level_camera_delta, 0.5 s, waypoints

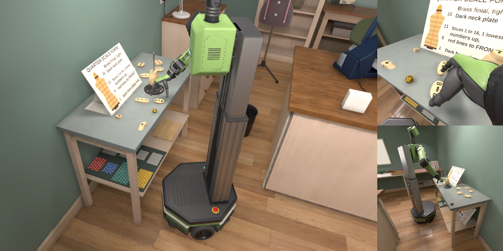R -125 976 1468, -7 87 -48, -99 -2 12, 59, tips 15 -4 124, 15 97 126, 6 43 74, -10 40 66. Base. Camera 1811, 4 64 77, 100 -6 0

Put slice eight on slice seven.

R500541501500500500501t500499500i500500500m500500500r500500500 B500500500
